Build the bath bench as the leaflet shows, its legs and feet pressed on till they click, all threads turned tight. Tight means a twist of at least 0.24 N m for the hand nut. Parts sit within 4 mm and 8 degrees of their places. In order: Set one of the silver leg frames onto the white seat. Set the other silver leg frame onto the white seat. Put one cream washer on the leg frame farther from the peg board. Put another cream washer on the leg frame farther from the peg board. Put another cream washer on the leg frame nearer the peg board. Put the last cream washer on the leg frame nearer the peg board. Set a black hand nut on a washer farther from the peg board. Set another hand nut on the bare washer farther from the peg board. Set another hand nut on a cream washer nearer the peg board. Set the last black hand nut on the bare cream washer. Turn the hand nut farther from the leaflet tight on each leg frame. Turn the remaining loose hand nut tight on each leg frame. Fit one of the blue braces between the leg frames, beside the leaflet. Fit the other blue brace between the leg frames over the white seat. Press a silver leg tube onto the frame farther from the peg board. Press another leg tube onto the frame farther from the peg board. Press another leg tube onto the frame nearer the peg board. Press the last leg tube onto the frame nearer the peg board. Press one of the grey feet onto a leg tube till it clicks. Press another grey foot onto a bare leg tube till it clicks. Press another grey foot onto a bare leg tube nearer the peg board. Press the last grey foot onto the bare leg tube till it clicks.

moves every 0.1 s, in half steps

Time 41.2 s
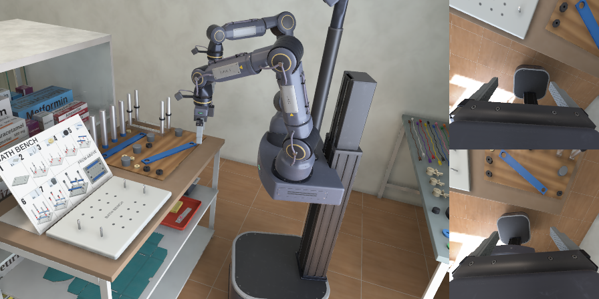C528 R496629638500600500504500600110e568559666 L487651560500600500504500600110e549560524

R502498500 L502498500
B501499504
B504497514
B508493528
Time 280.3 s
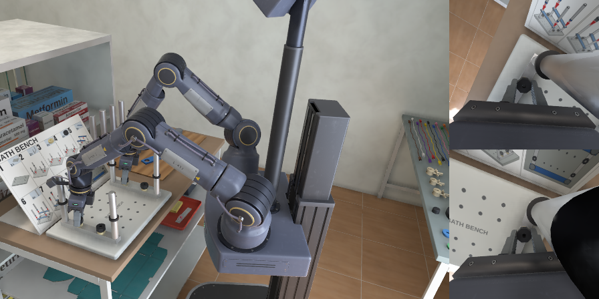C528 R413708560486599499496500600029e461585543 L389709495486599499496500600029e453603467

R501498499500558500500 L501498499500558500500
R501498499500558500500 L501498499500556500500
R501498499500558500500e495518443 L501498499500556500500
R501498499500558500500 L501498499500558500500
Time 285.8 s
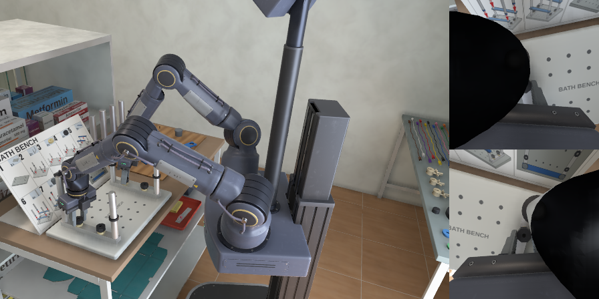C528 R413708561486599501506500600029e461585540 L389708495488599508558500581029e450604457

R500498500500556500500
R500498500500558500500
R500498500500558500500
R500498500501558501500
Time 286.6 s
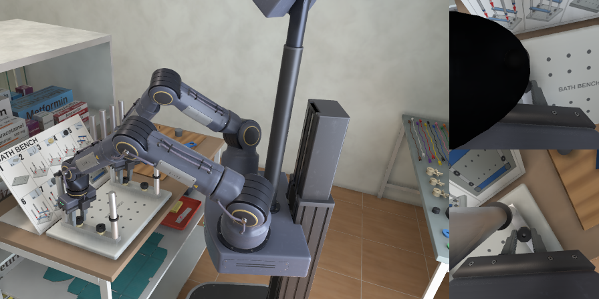C528 R413709561491599511577500564029e460592521 L389708495489599508558500581029e450604457

R500498500500556500500e496532456
R500498500500536500500
R501498499500498500500 L501498499500500500500
hold
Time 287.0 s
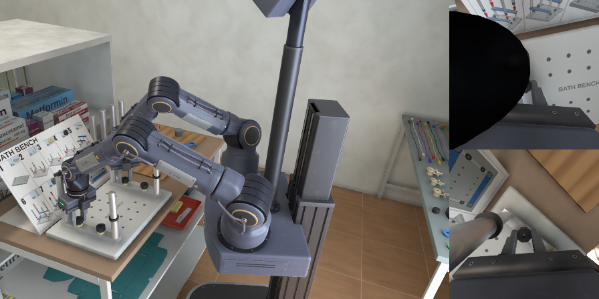C528 R413709561494599512589500545029e459596517 L389708495489599508558500581029e450604457

hold
hold
hold
R501498499500504500500
R501498499500510500500
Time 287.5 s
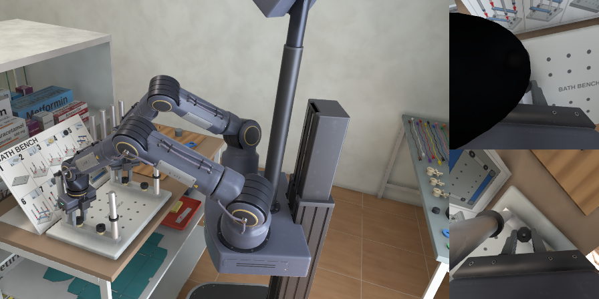C528 R413709561494599512588500547029e460595517 L389708495489599508558500581029e450604457

R501498499499510501500
hold
hold
R500498497501504501516 L503498500500500500513
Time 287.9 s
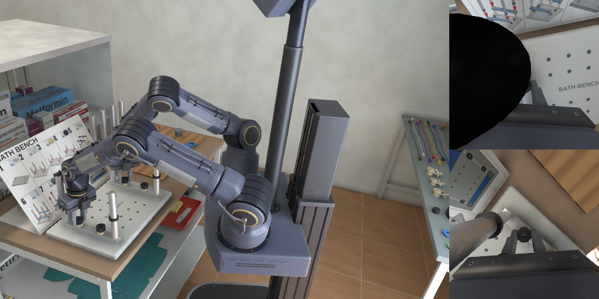C528 R413709561494599512590500544029e459596517 L389708495489599508558500581029e450604457

hold
hold
hold
hold
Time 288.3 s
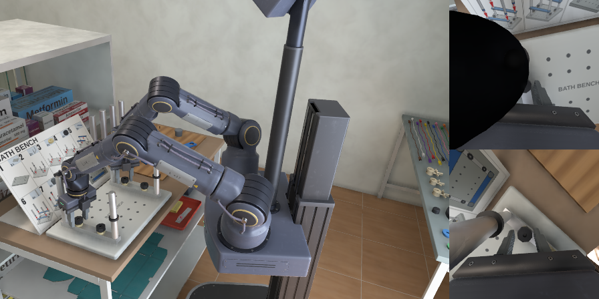C528 R413708560494599513590500543045e460596516 L389708495489599508558500581042e450604457

hold
R504494501 L501494499
R504476501 L501476499
R506456503500498500500 L504454496500498500500
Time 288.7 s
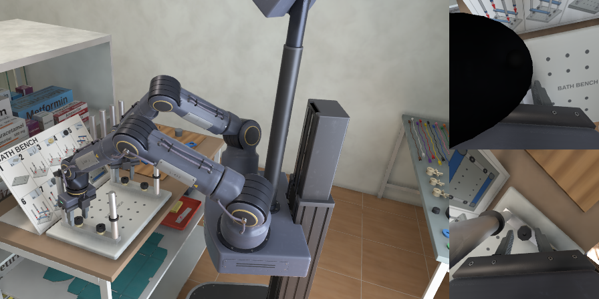C528 R413706561494599513590500543045e460595516 L389706495489599508558500582042e451603457

R522446514499486499500 L519440473500488500500
R542452529499472499500 L537440447500478497500
R555460544500466497500 L552438427499470496500
R559466554499464496500 L559438420500464494500
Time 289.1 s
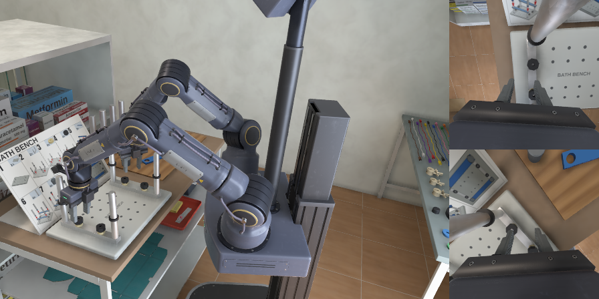C528 R422696567493599511580499559045e466584522 L397693484489599506544499590042e457591451

R560470567499462496500 L560436416500462494500
R560472576499462496500 L562436417500462494500
R557476584500464497500 L565436417497464494500
R556478591500464497500 L567436417499462493500
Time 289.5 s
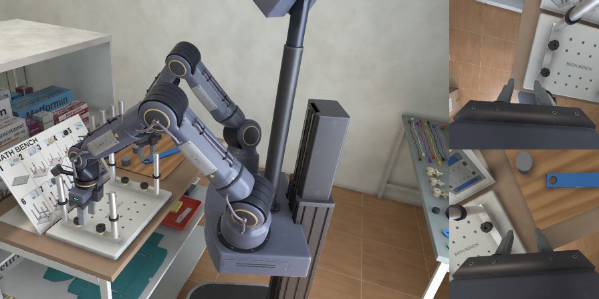C528 R433691583493599508562498578045e472574539 L410680467491600503518498598042e470576441

R553484594500466497500e519482582 L567438423500464494500
R550490597500468497500 L569438422500464494500
R546494598500468497500 L572440424500466494500
R541498599500470497500 L573440426500466494500
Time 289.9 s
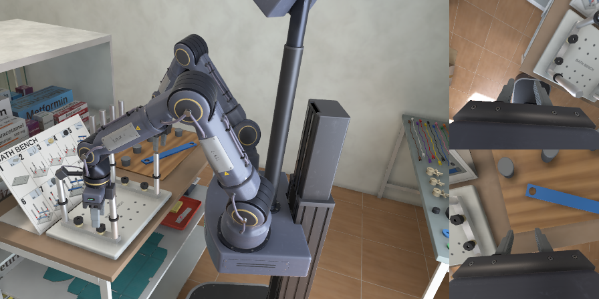C528 R443689604493600506542498591045e476571557 L424668451494600502492497600042e487565432

R539504602500470497500 L576442429497468494500
R536508599500470497500 L579442432497470494500
R534514601500470497500 L581444432499474496500
R533518602500470497500e496536571 L586444430499476496500
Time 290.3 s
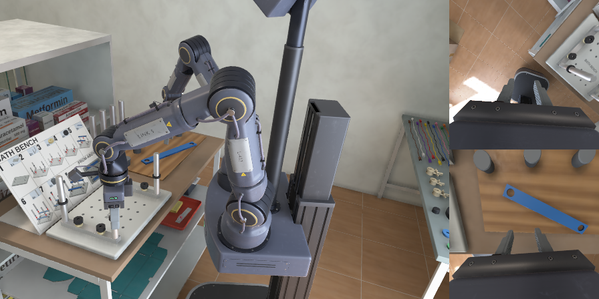C528 R450692625494600504521497598045e478574574 L440656437497600501472498596042e507559424

R533524599500470497500e494542568 L583448430499480496500
R531528598500468497500 L583448430500482497500
R532528589500466497500 L583448427500484497500
R532524575501470499500 L583448424500486497500
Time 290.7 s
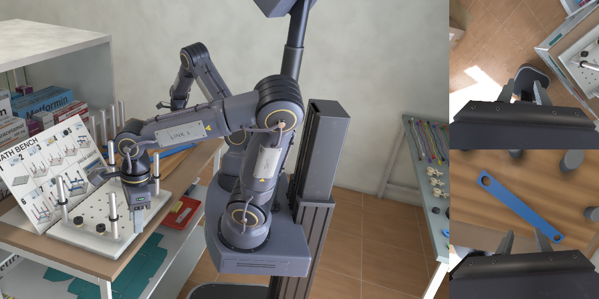C528 R456697642496600502501498600045e478584589 L455647424498600501461499592042e529559416

R521512544500482500500 L576452426499490496500
L567458429
R500498500 L543472452499496499500
hold
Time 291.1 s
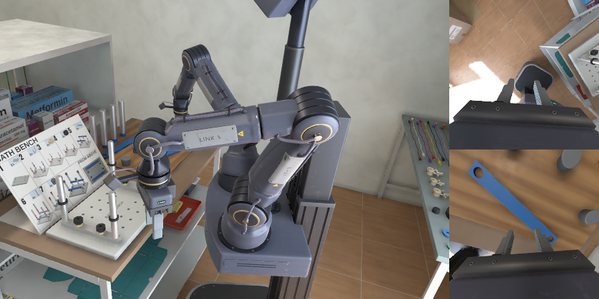C528 R458699648496600502493498600045e479587593 L468639411499600500456499590042e545563413

hold
hold
hold
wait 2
R501498499 L501500496
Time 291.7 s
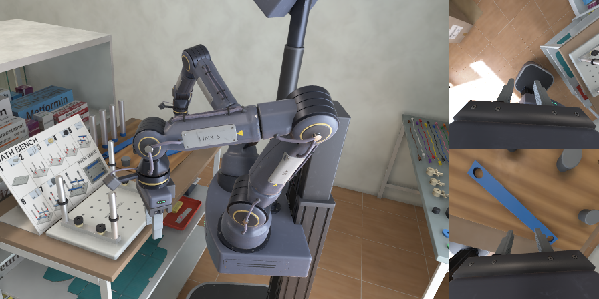C528 R458699648496600502493498600045e479586593 L468639411500600500456500590042e545563413

hold
hold
hold
R501498499 B500500501
B498496508
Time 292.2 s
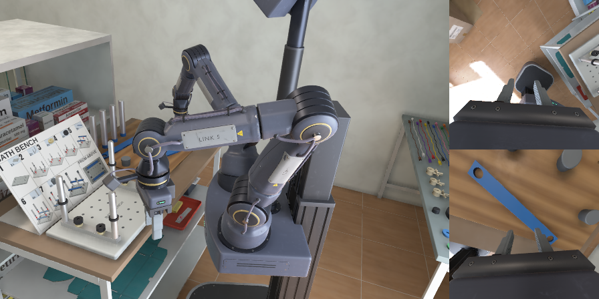C528 R458699648496600502493498600045e479586593 L468639411500600500456500590042e544563413

B495488520
B492479535
B490471549
B488465560
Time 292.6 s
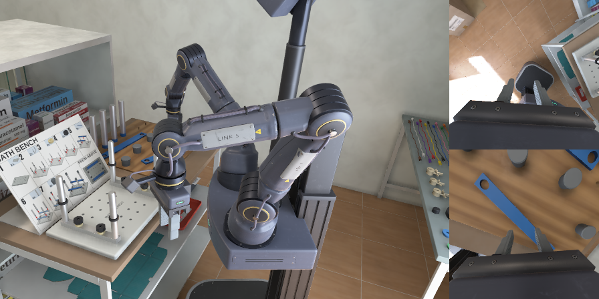C528 R448699647496600502484498599045e473586594 L479639412500600500448500585042e555563421

B486459571
L502498503 B485456575
B486456575
B486456576
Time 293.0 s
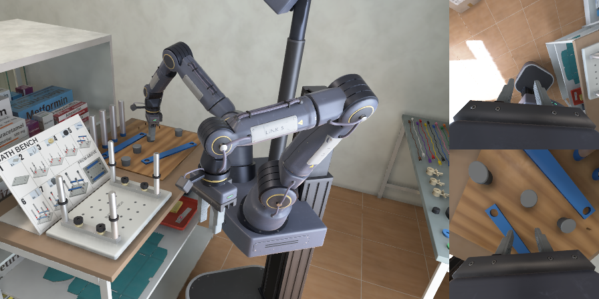C528 R423699642495600501464498593045e459586596 L503639419500600500431500572042e575563444

B487459570
B487464562
L501500497 B489470553
B492478539
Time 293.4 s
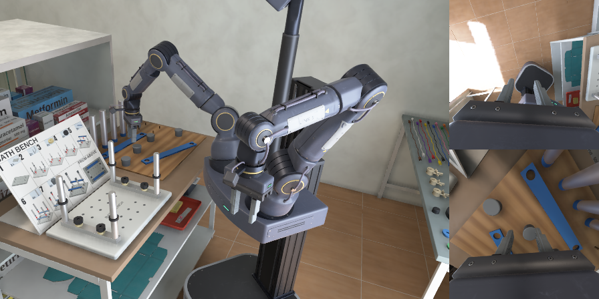C528 R403699634496600500447498585045e447586594 L522639429500600500419500559042e589563466

R501496498 B495486524
hold
hold
hold
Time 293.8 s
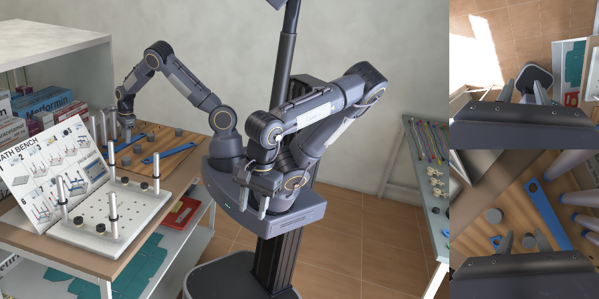C528 R398699631496600500444498583045e444586594 L526639431500600500417500555042e591563471

hold
hold
hold
hold
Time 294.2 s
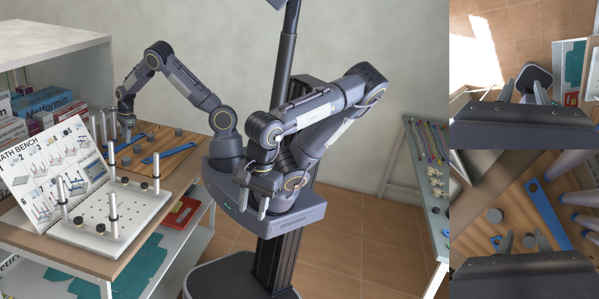C528 R398699631495600500444498583045e444586594 L526639431500600500417500555042e591563471

R503500536500498500503
R504502573500494500500
R505506600500490500500
R502512605500484500500
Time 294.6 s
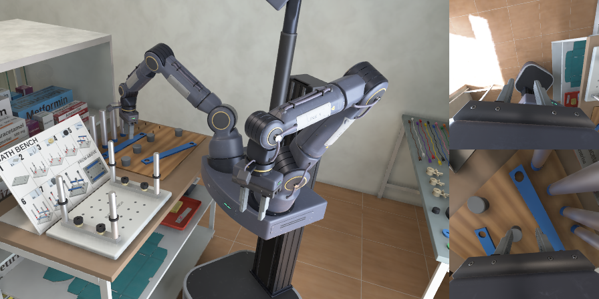C528 R399700646496600499440498580048e443590601 L526639431500600500417500555042e591563471

R501516603501478498500
R502516598501472498500
R501512578501468498500
R500510566501466498500
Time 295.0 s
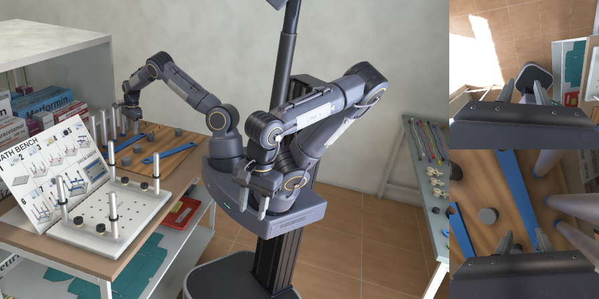C528 R399703663498600499427499568048e442601614 L526639431500600500417500555042e591563471

R500508549501466498500
R502506539501470498500
R502504531502474500500
R502504522502480500500
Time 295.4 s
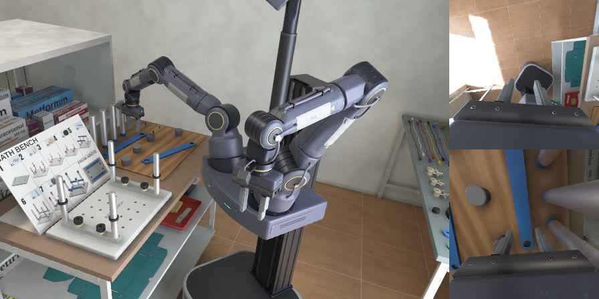C528 R398705673500600500413500549048e442608620 L526639431500600500417500555042e591563471

R503502514
R501500504500496500500
hold
R502496500
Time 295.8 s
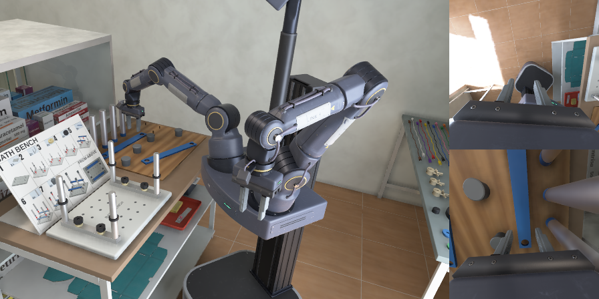C528 R398705674500600500411500546048e442609621 L526639431500600500417500555042e591563471

hold
hold
R501526498
R503554495e487532499
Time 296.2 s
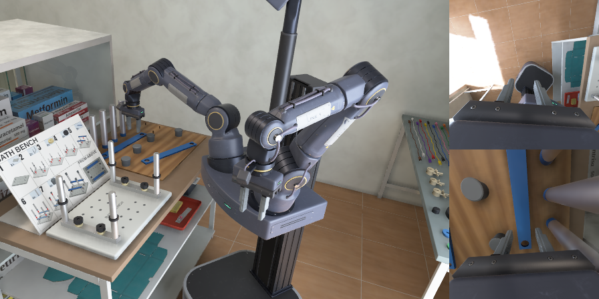C528 R399709674500600500411500546048e442610621 L526639431500600500417500555042e591563471

R502568493
R501558496
R503534497
R504512499
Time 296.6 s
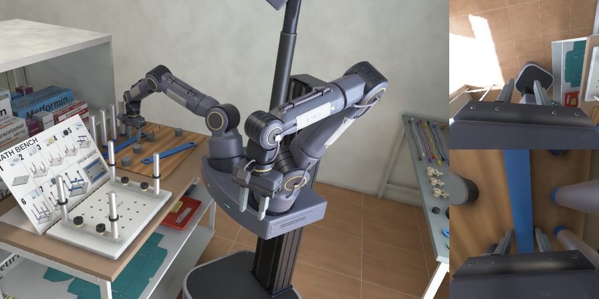C528 R399719673500600500411500546048e440618622 L526639431500600500417500555042e591562471

hold
hold
R502498500500500502460
R502496500500500502460
R502496500500500500460
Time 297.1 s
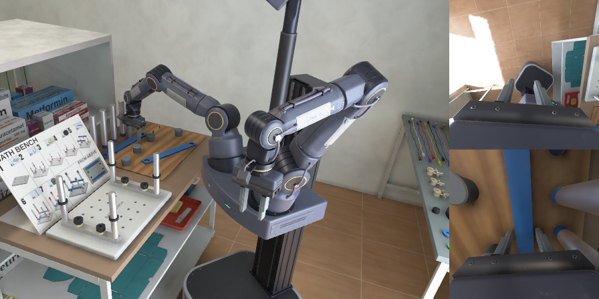C528 R399719673500600500411500546048e440617622 L526639431500600500417500555042e591562471

hold
hold
R502498500500500500462
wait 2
R502490500
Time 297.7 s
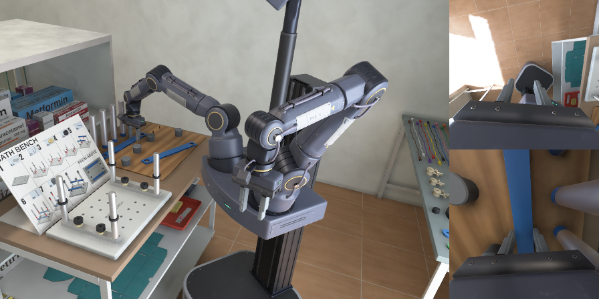C528 R399719673500600500411500546037e440617622 L526639431500600500417500555042e591562471

R502478500
R507458488
R521438470
R533422452
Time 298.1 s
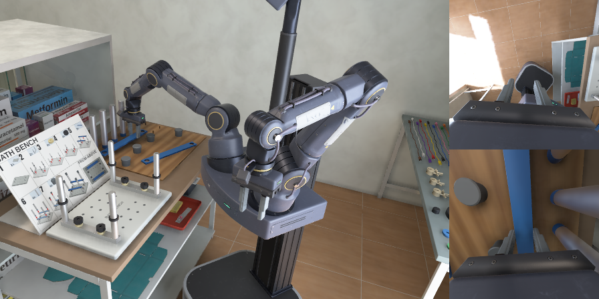C528 R400712671500600500411500546037e441609619 L526639431500600500417500555042e591562471

R536414437500498500500
R534416430498496500500
R528418425
R521418420e540420445
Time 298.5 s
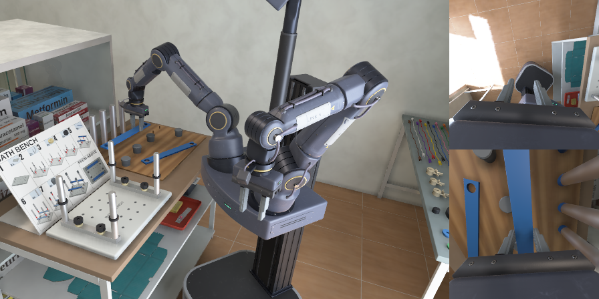C528 R407695657499600500410499544037e448589610 L526639431500600500417500555042e591562471

R515418414500498498500
R510426411500496498500
R506428410500496500500
R499432407498496500500
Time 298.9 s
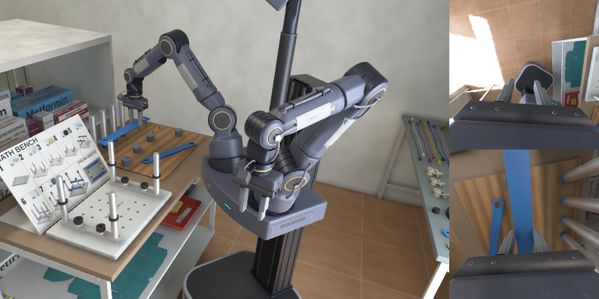C528 R409679639500600501409499542037e458574599 L526639431500600500417500555042e591563471

R494438404498496500500
R491442399
R489446400500496500500
R485450394
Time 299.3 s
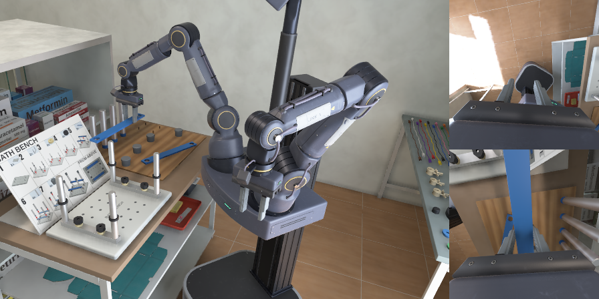C528 R407667618499600501408499540037e468566593 L526639431500600500417500555042e591563471

R483458393498496500500
R483464391498496499500
R481468391
R479476392500498500500
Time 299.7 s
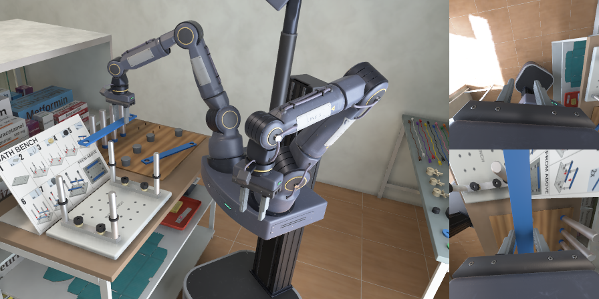C528 R403660596500600500407500538037e471564589 L526639431500600500417500555042e591563471

R478480390498496500500e490500459
R480486389
R480492389498498500500
R480498388500498502500
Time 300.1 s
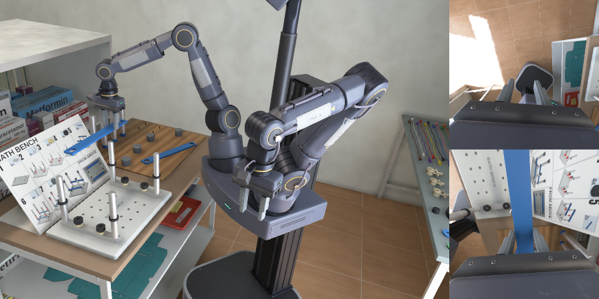C528 R398657573500600500407500536037e468564580 L526639431500600500417500555042e591563471

R483504393
R488508406498498500500
R491512424
R493516450
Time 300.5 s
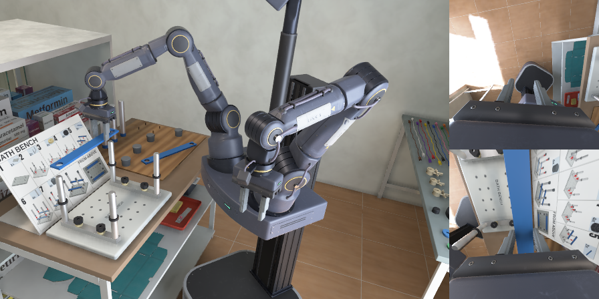C528 R395659553500600500406500535037e464567570 L526639431500600500417500555042e591563471

R498522476
R501522496
R502516501
R502510501
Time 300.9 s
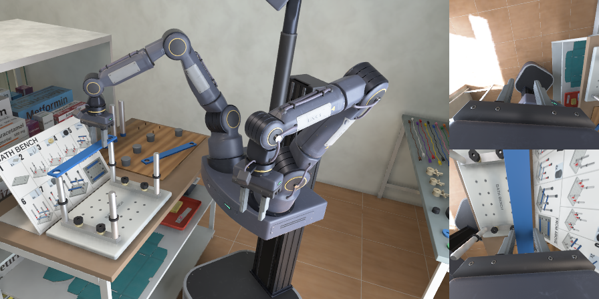C528 R395663550500600500406500535037e462569568 L526639431500600500417500555042e591563471

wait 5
R500498502
hold
hold
hold
R502500501500498500500
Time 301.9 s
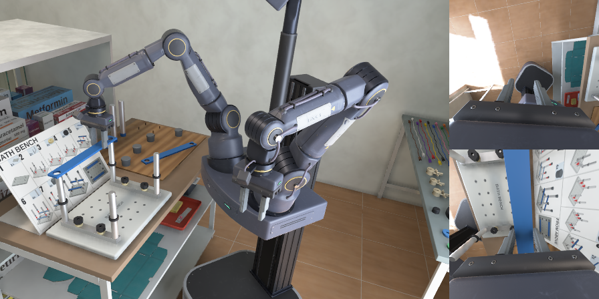C528 R395664550500600500406500535037e462569568 L526639431500600500417500555042e591563471

R505502503
R505504503500498500500
R502506501
R500506500
